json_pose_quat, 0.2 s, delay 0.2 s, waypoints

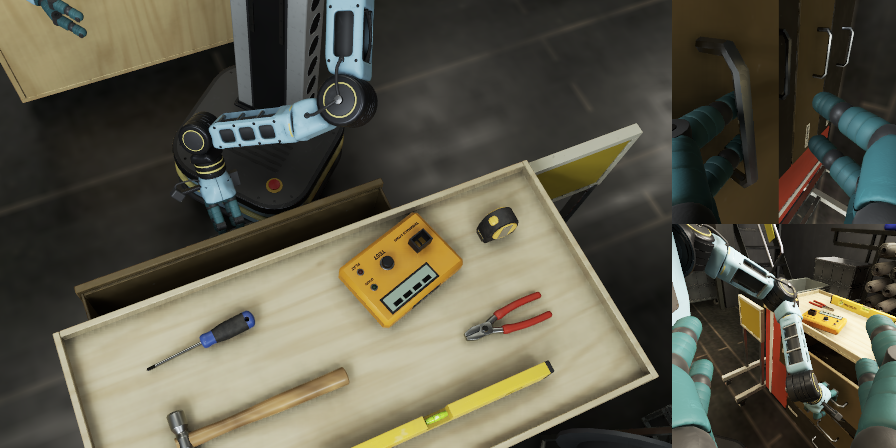R 371 -90 1115, -18 98 -7, 98 19 7, 112, tips 19 -66 131, 19 66 131, -19 66 131, -19 -66 131. L 481 203 691, 39 45 -81, -52 -62 -59, 44, tips 19 28 131, 19 -33 131, -19 -33 131, -19 28 131. Camera 1000 599 2083, -41 -13 -90, -44 90 7
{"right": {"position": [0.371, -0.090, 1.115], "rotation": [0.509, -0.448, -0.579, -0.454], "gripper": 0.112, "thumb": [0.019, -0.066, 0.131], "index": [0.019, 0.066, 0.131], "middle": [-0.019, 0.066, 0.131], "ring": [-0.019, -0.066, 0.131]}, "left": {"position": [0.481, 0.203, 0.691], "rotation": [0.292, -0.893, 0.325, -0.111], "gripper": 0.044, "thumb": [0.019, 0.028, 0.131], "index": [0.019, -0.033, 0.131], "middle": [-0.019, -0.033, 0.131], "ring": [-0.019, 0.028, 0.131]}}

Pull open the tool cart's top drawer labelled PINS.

{"right": {"rotation": [0.509, -0.447, -0.579, -0.454]}, "left": {"position": [0.427, 0.131, 0.691], "rotation": [0.287, -0.895, 0.325, -0.107], "gripper": 0.027, "thumb": [0.019, 0.027, 0.131], "index": [0.019, -0.023, 0.130], "middle": [-0.019, -0.022, 0.130]}}
